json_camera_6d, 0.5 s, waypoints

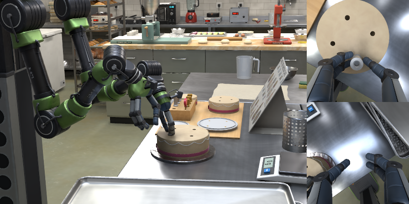R -13 67 1516, 27 96 2, -67 21 -71, 37, tips 0 -27 145, 12 27 146, -12 27 146. L 65 101 1750, 29 90 34, 24 27 -93, 23, tips 0 20 145, 12 -19 146, -12 -20 146. Base. Camera 656, -2 -97 -26
{"right": {"position": [-0.013, 0.067, 1.516], "rotation": [0.689, -0.184, -0.701, -0.671, 0.205, -0.712], "gripper": 0.037, "thumb": [0.000, -0.027, 0.145], "index": [0.012, 0.027, 0.146], "middle": [-0.012, 0.027, 0.146]}, "left": {"position": [0.065, 0.101, 1.750], "rotation": [0.927, -0.349, 0.136, 0.239, 0.271, -0.932], "gripper": 0.023, "thumb": [0.000, 0.020, 0.145], "index": [0.012, -0.019, 0.146], "middle": [-0.012, -0.020, 0.146]}, "base": [0.000, 0.000, 0.000]}

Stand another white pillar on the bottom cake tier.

{"right": {"position": [-0.013, 0.067, 1.516], "rotation": [0.689, -0.184, -0.701, -0.671, 0.204, -0.713], "gripper": 0.037, "thumb": [0.000, -0.027, 0.145], "index": [0.012, 0.026, 0.147], "middle": [-0.012, 0.026, 0.147]}, "left": {"position": [0.064, 0.081, 1.747], "rotation": [0.927, -0.350, 0.136, 0.239, 0.271, -0.932], "gripper": 0.027, "thumb": [0.000, 0.023, 0.145], "index": [0.012, -0.022, 0.146], "middle": [-0.012, -0.021, 0.146]}, "base": [0.000, 0.000, 0.000]}
